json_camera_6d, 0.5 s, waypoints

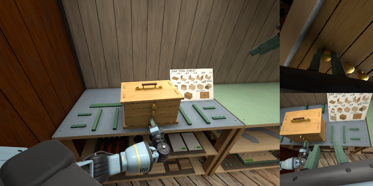R 401 -141 368, -21 28 94, 95 -16 26, 34. L 83 192 724, -13 -50 86, -36 -78 -51, 24. Base. Head 30 31. Camera 600, 0 -86 -51
{"right": {"position": [0.401, -0.141, 0.368], "rotation": [-0.220, -0.946, 0.237, 0.953, -0.157, 0.260], "gripper": 0.034}, "left": {"position": [0.083, 0.192, 0.724], "rotation": [-0.924, 0.375, 0.078, -0.360, -0.781, -0.511], "gripper": 0.024}, "base": [0.000, 0.000, 0.000], "head": [0.532, 0.537]}

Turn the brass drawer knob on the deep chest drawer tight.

{"right": {"position": [0.402, -0.140, 0.368], "rotation": [-0.220, -0.946, 0.237, 0.953, -0.157, 0.260], "gripper": 0.034}, "left": {"position": [0.084, 0.191, 0.724], "rotation": [-0.875, 0.464, 0.136, -0.466, -0.733, -0.496], "gripper": 0.042}, "base": [0.000, 0.000, 0.000], "head": [0.530, 0.538]}
